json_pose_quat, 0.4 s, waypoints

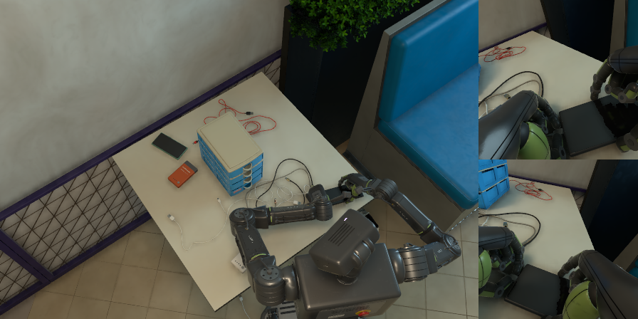R 453 -166 14, -5 41 -91, 99 13 1, 45, tips 15 5 124, 14 85 125, 7 45 63, -10 43 56, -22 42 51. L 442 -87 0, 9 -35 -93, -97 -23 -1, 0, tips 14 -35 106, 18 -56 109, 7 -45 63, -10 -43 56, -22 -42 51. Base. Camera -373 341 1812, 50 -5 -86, -15 -99 -2
{"right": {"position": [0.453, -0.166, 0.014], "rotation": [0.158, -0.645, -0.734, -0.143], "gripper": 0.045, "thumb": [0.015, 0.005, 0.124], "index": [0.014, 0.085, 0.125], "middle": [0.007, 0.045, 0.063], "ring": [-0.010, 0.043, 0.056], "little": [-0.022, 0.042, 0.051]}, "left": {"position": [0.442, -0.087, 0.000], "rotation": [0.111, 0.772, -0.608, 0.146], "gripper": 0.000, "thumb": [0.014, -0.035, 0.106], "index": [0.018, -0.056, 0.109], "middle": [0.007, -0.045, 0.063], "ring": [-0.010, -0.043, 0.056], "little": [-0.022, -0.042, 0.051]}, "base": [0.000, 0.000, 0.000]}

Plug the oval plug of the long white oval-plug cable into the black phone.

{"right": {"position": [0.452, -0.166, 0.009], "rotation": [0.159, -0.640, -0.737, -0.147], "gripper": 0.030, "thumb": [0.020, 0.043, 0.118], "index": [0.019, 0.049, 0.118], "middle": [0.007, 0.044, 0.063], "ring": [-0.011, 0.043, 0.056], "little": [-0.021, 0.041, 0.052]}, "left": {"position": [0.441, -0.084, -0.001], "rotation": [0.114, 0.769, -0.611, 0.148], "thumb": [0.020, -0.054, 0.095], "index": [0.023, -0.037, 0.095], "ring": [-0.010, -0.043, 0.055], "little": [-0.021, -0.042, 0.051]}}
